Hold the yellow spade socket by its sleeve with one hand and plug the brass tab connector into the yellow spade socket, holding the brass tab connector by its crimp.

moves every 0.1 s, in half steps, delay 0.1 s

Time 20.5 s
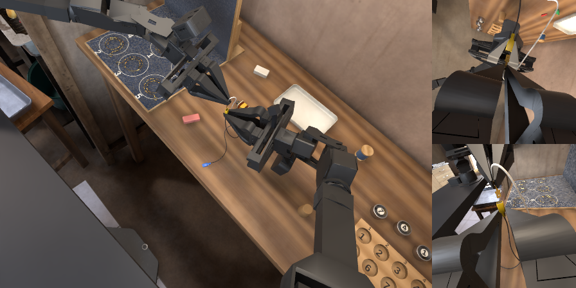C563 R512624330415524547548497588007 L514612331579536450555496584002

hold
hold
hold
hold
hold
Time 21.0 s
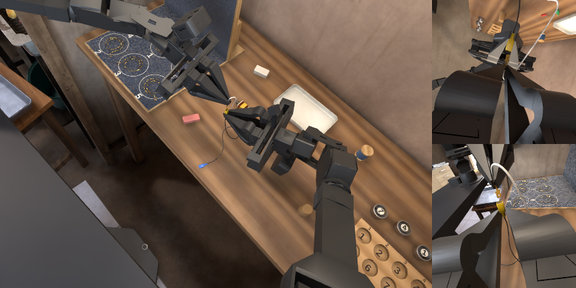C563 R512624330415524547548497588007 L514612331579536450555496584002

hold
hold
hold
R500484502504496500500 L502472500498502494500
R502482502504490500500 L502472500498504492500
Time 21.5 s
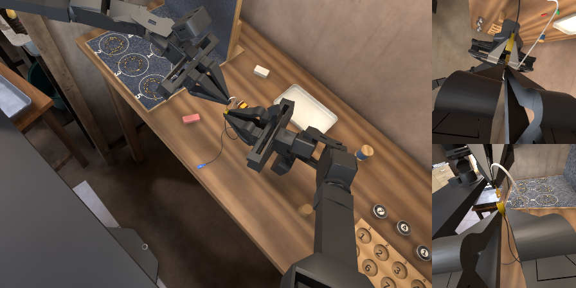C563 R512624330415524547547497588007 L514612331579536450555496584002

R506478500504480500500 L504468498499508490500
R508476498502472500500 L506466498499512488500
R510476497502466500500 L506462496499514486500
R510476495502464500500 L506462496499514484500
R508476494504464500500 L506462494499514484500
